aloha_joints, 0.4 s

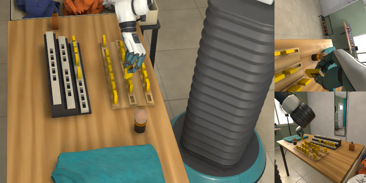R joints -12 43 114 64 -57 -72, 399 -317 151, 42 -12 -90, 28 96 1, 6, tips 15 36 124, 24 58 125, 6 57 126, -10 43 56, -22 42 51. Torso joints 449. Base. Camera 1541 267 1322, -64 -30 -71, -48 87 6
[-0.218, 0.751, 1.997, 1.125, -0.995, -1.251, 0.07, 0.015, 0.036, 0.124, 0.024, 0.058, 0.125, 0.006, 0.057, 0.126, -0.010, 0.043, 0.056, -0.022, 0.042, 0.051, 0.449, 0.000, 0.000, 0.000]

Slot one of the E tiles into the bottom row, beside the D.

[-0.211, 0.530, 1.920, 0.341, -0.886, -0.425, 0.00, 0.017, 0.049, 0.120, 0.023, 0.052, 0.123, 0.006, 0.051, 0.123, -0.010, 0.043, 0.056, -0.021, 0.041, 0.052, 0.448, 0.000, 0.000, 0.000]
